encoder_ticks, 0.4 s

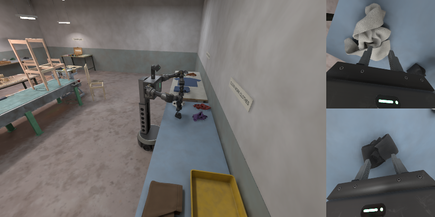R joints 91 26 -109 100 -57 5 -7, 508 -118 84, -4 27 -96, 17 95 26, 59. L joints 105 33 -117 117 -68 3 29, 466 233 140, 1 0 -100, 60 -80 1, 46. Torso joints 752. Base. Camera 811 -1887 1180, -26 82 -50, 95 31 2
3084,2340,810,3183,1397,2102,1969,59,3247,2422,718,3385,1278,2078,2379,46,752,0,0,2048

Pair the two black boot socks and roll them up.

3067,2354,785,3166,1452,2112,1781,62,3246,2422,718,3384,1279,2078,2378,46,752,0,0,2048
